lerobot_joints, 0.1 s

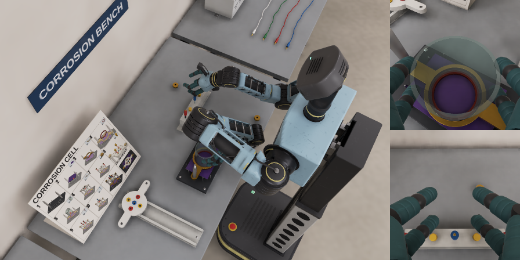R joints 20 6 -32 116 -7 -85 117, 554 -75 1047, 76 7 -64, 9 -100 0, 38, tips 19 -27 131, 19 27 131, -19 27 131, -19 -27 131. L joints 98 -2 -134 128 -122 104 82, 350 127 960, 66 46 -59, 58 -82 1, 84, tips 19 50 131, 19 -49 131, -19 -50 131, -19 50 131. Torso joints 782. Base. Camera 49 750 2329, 25 -43 -87, -84 -54 3
{"right_j1.pos": 19.9, "right_j2.pos": 6.2, "right_j3.pos": -31.7, "right_j4.pos": 116.1, "right_j5.pos": -7.3, "right_j6.pos": -85.1, "right_j7.pos": 117.3, "right_grip.pos": 34, "right_thumb_x.pos": 18.6, "right_thumb_y.pos": -26.8, "right_thumb_z.pos": 131.3, "right_index_x.pos": 18.6, "right_index_y.pos": 26.9, "right_index_z.pos": 131.2, "right_middle_x.pos": -18.6, "right_middle_y.pos": 26.9, "right_middle_z.pos": 130.8, "right_ring_x.pos": -18.6, "right_ring_y.pos": -27.4, "right_ring_z.pos": 130.9, "left_j1.pos": 98.4, "left_j2.pos": -2.0, "left_j3.pos": -133.7, "left_j4.pos": 127.7, "left_j5.pos": -121.9, "left_j6.pos": 104.2, "left_j7.pos": 82.2, "left_grip.pos": 75, "left_thumb_x.pos": 18.9, "left_thumb_y.pos": 50.3, "left_thumb_z.pos": 131.0, "left_index_x.pos": 18.6, "left_index_y.pos": -49.5, "left_index_z.pos": 131.3, "left_middle_x.pos": -18.6, "left_middle_y.pos": -50.4, "left_middle_z.pos": 131.3, "left_ring_x.pos": -18.6, "left_ring_y.pos": 49.9, "left_ring_z.pos": 131.4, "t1.pos": 782.2, "forward.pos": 0.0, "left.pos": 0.0, "turn_left.pos": 0.0}

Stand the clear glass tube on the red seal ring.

{"right_j1.pos": 19.9, "right_j2.pos": 6.2, "right_j3.pos": -31.7, "right_j4.pos": 116.1, "right_j5.pos": -7.3, "right_j6.pos": -85.1, "right_j7.pos": 117.3, "right_grip.pos": 33, "right_thumb_x.pos": 18.6, "right_thumb_y.pos": -26.8, "right_thumb_z.pos": 131.3, "right_index_x.pos": 18.6, "right_index_y.pos": 26.9, "right_index_z.pos": 131.2, "right_middle_x.pos": -18.6, "right_middle_y.pos": 27.5, "right_middle_z.pos": 130.8, "right_ring_x.pos": -18.6, "right_ring_y.pos": -27.4, "right_ring_z.pos": 130.8, "left_j1.pos": 98.4, "left_j2.pos": -2.0, "left_j3.pos": -133.7, "left_j4.pos": 127.7, "left_j5.pos": -121.9, "left_j6.pos": 104.2, "left_j7.pos": 82.2, "left_grip.pos": 81, "left_thumb_x.pos": 19.0, "left_thumb_y.pos": 53.6, "left_thumb_z.pos": 131.0, "left_index_x.pos": 18.6, "left_index_y.pos": -53.2, "left_index_z.pos": 131.2, "left_middle_x.pos": -18.6, "left_middle_y.pos": -53.5, "left_middle_z.pos": 131.2, "left_ring_x.pos": -18.6, "left_ring_y.pos": 52.9, "left_ring_z.pos": 131.4, "t1.pos": 782.2, "forward.pos": -0.1, "left.pos": 0.1, "turn_left.pos": 0.0}
